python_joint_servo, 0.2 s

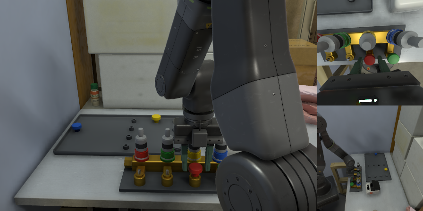R joints -8 26 125 0 30 28, 338 -26 818, -1 0 -100, -34 -94 0, 44. Torso joints 390. Base. Camera -186 249 1228, 87 -30 -39, -33 -94 -1
arm.servo_j([-0.139, 0.447, 2.183, 0.007, 0.516, 0.481])
arm.gripper.move(0.044)
torso.move(0.390)
base.move(0.000, 0.000, 0.000)

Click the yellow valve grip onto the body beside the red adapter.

arm.servo_j([-0.139, 0.407, 2.174, 0.006, 0.566, 0.481])
